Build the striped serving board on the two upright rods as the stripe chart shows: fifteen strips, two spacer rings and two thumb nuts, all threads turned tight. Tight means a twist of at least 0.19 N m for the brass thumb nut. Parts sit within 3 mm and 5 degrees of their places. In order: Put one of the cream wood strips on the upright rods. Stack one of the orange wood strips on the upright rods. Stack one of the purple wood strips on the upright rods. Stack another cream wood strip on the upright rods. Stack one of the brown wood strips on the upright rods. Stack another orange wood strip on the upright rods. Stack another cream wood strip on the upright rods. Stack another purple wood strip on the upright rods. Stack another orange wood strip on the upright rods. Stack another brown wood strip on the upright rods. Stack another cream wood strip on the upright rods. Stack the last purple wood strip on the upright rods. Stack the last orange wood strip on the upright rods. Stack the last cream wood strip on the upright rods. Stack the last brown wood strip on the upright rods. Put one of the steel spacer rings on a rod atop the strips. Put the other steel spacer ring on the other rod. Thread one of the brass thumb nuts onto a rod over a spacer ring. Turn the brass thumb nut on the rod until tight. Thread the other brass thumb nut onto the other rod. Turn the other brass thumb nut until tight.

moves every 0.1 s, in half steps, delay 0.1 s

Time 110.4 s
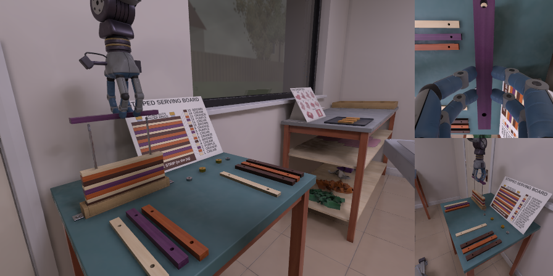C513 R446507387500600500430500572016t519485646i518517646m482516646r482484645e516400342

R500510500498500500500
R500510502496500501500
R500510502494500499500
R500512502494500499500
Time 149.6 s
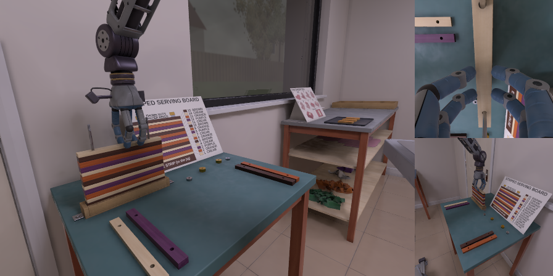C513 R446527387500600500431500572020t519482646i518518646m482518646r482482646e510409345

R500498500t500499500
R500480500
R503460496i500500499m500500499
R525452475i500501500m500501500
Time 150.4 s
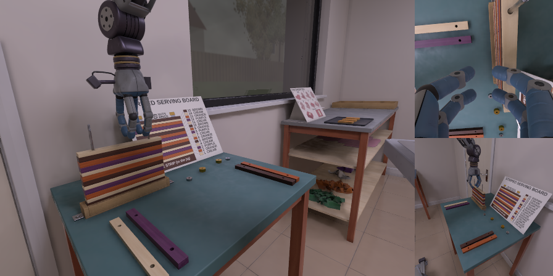C513 R454519377500600500440500580023t519481646i518519645m482519646r482480646e516398339

R520540453500560498500
R515544458500562500500
R516544456500562500500
R516542456500562500500
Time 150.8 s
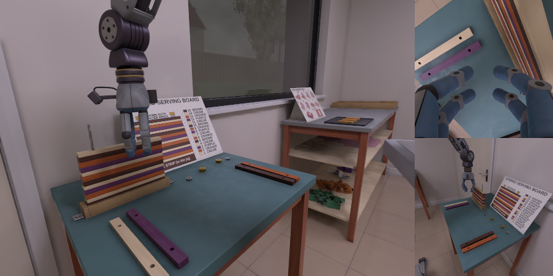C513 R459528366500600500480500598025t519479647i518521646m482520646r482479646e516396335

R514542456500562500500
R514542456500562500500
R515544458500562500500
R517542457500562500500
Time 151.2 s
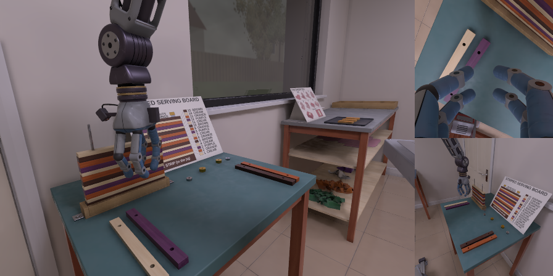C513 R462537357500600500525500597025t519479647i518521646m482520646r482479646e512398333

R516544456500560500500
R515544458500558500500
R513546464500552500500
R509544477500534500500
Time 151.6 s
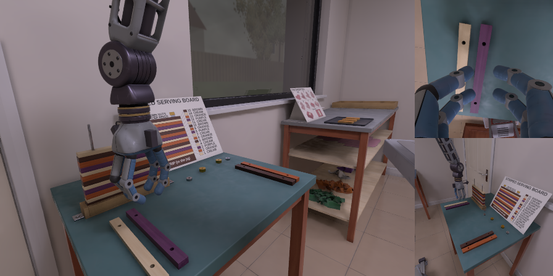C513 R465546348500600500564500577025t519479647i518521646m482520646r482479646e508401330

R505540489500516500500
R501524496
hold
R498500500500500500500
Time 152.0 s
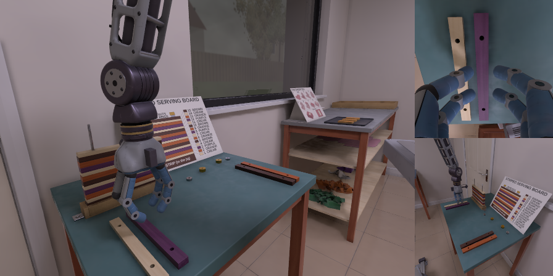C513 R466553346500600500572500569025t519479647i518521646m482520646r482479646e504406330

hold
R502502500
R511512491
R519526479
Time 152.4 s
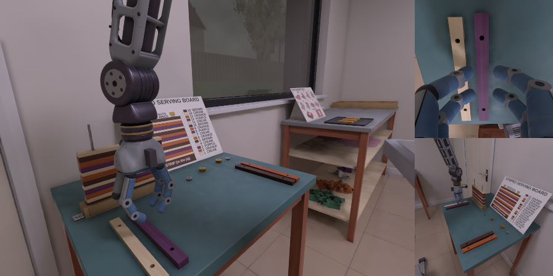C513 R466554345500600500572500569025t519479647i518521646m482520646r482479646e504406330

R524536471
R524538471
R519532479
R509522491
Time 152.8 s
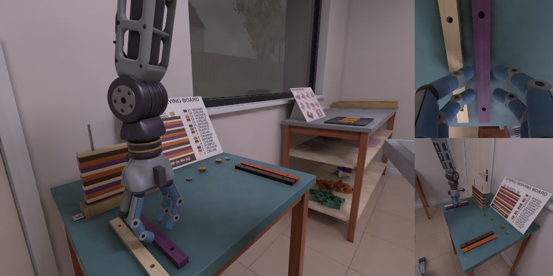C513 R471561340500600500572500569025t519479647i518521646m482520646r482479646e501409328

R504518497
R500516500
hold
hold
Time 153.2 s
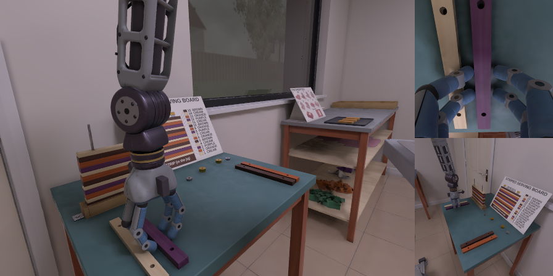C513 R472564339500600500572500569025t519480647i518521646m482520646r482479646e499412329

hold
Rt500503500i500497500m500497500r500503500
Rt500505500i500496500m500496500r500504500
Rt500505500i500496500m500496500r500505500
Rt500501500i500499500m500499500r500501500
Rt500509496i500487495m500487495r500513495
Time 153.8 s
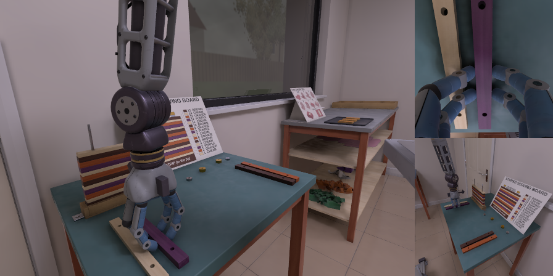C513 R472564339500600500572500569020t519482647i518518647m482518647r482482647e499412329

Rt500518492i500475488m500475488r500525488
Rt500523489i500469483m500468483r500532483
hold
Ri500470485m500470484
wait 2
R500480500
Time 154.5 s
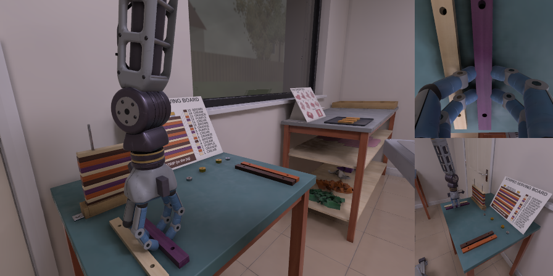C513 R472564339500600500572500569016t519484646i518516645m482516645r482484646e499412329

R498456502500496500500
R494430513500484500500
R487416526500470500500
R481410537500454500500
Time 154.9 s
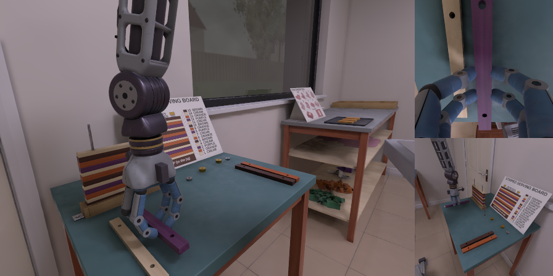C513 R471556340500600500569500573016t519484646i518516645m482516645r482484646e504406328

R478412545500442500500
R476414549500438500500
R474414550500438500500
R474416552500438498500
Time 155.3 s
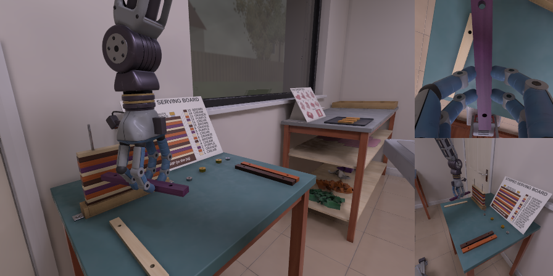C513 R467537349500600500536500593016t519484646i518516645m482516645r482484646e514395328

R474416552500438498500
R476414549498438500500
R474414550498438500500
R473420554500438500500
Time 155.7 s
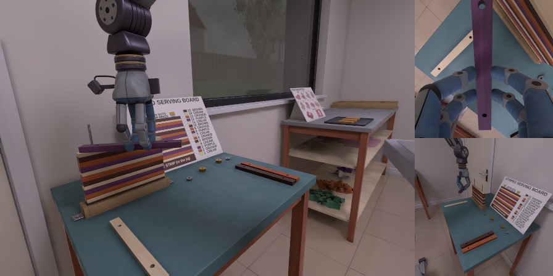C513 R462519360500600500491500600016t519484646i518516645m482516645r482484646e521389330

R468426561500438500500
R459440572500442500500
R450460581500448500500
R450490577500460500500
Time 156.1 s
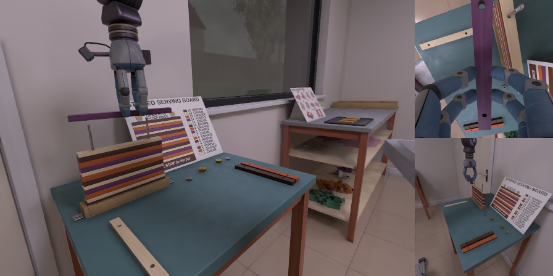C513 R455503373500600500449500586016t519484646i518516645m482516645r482484646e523389333

R456512564500474502500
R473528538500486502500
R490530515
R498520502
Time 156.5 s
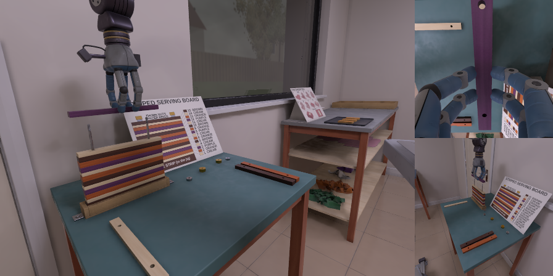C513 R446504386500600499431501573016t519484646i518516645m482516645r482484646e517399341

R500508500
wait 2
R500500500
R500502500
R500504500
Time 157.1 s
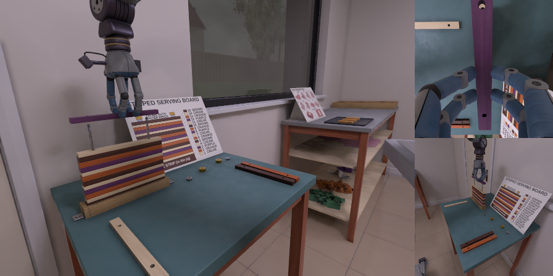C513 R446507387500600500431500572016t519484646i518516645m482516645r482484646e516400341

R500508500
R500510500
R500512500
R500510502496500501500
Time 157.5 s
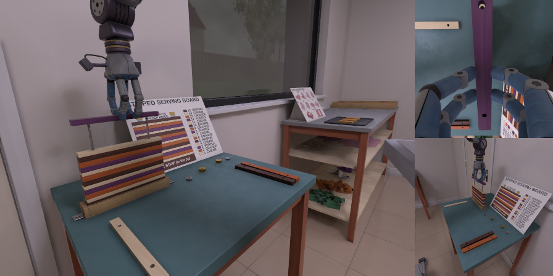C513 R446508387500600500431500572016t519484646i518516645m482516645r482484646e515400342

R500510502494500499500
R501510504494500499500
R500512500496500501500
R500512500
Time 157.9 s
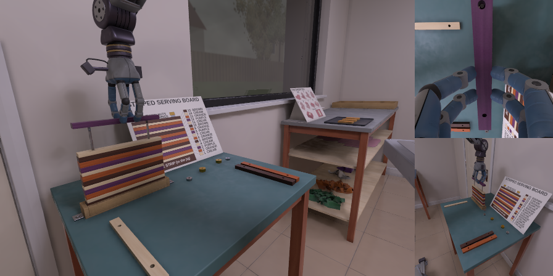C513 R446510387500600497431503572016t519484646i518516645m482516645r482484646e514402343

R500512500
R500512502
R500510500
R500506500
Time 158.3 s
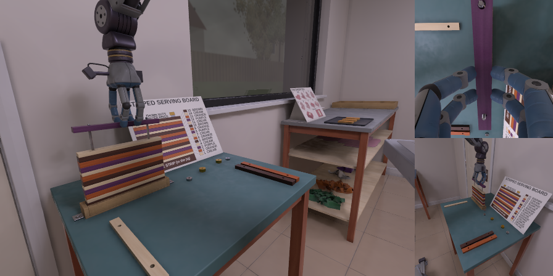C513 R446513387500600496431503572016t519484646i518516645m482516645r482484646e514404344

hold
hold
hold
R500518498504500499500
R499536496508500499500
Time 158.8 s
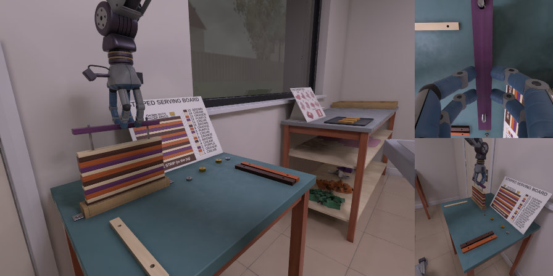C513 R446514387500600496431503572016t519484646i518516645m482516645r482484646e514404344

R499546496
R500540498504500501500
R500530500
R502518500500500500500
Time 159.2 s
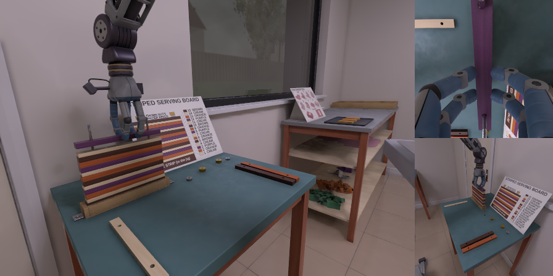C513 R446522387500600500431500572016t519484646i518516645m482516645r482484646e511407344

hold
R500502500
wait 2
Rt500511496i500484494m500484494r500516494
Rt500501500i500499500m500499500r500501500
Rt500499500i500501500m500501500r500499500
hold
Rt500500499
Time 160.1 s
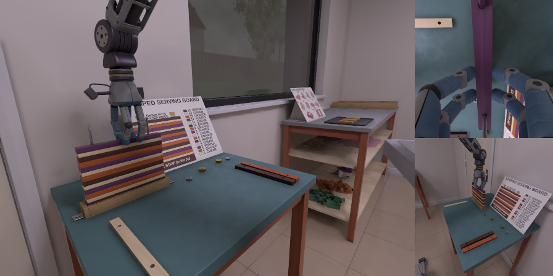C513 R446524387500600500431500572019t519483646i518518646m482518646r482482646e511408345

Rt500499500i500501500m500501500r500499500
R500490500t500499500
R502466500
R516452482
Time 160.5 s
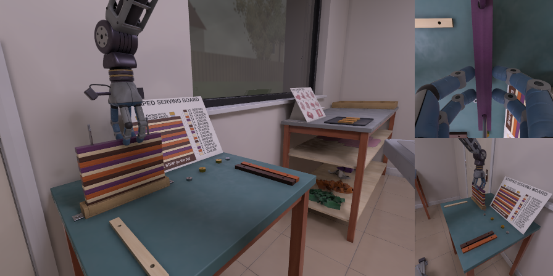C513 R446524387500600500431500572021t519481646i518519646m482519646r482481646e511408345

R542456454
R569472445500506500500t500499500i500501500m500501500r500499500
R589492458500516500500t500498500r500498500
R599514487500530500500i500502501m500502501
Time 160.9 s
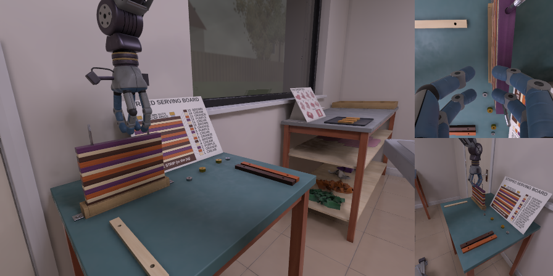C513 R454516379500600500432500574022t519481646i518519646m482519646r482481646e518396339

R600528523500542498500
R599536546500548498500
R598538554500550500500
R598536554500550500500
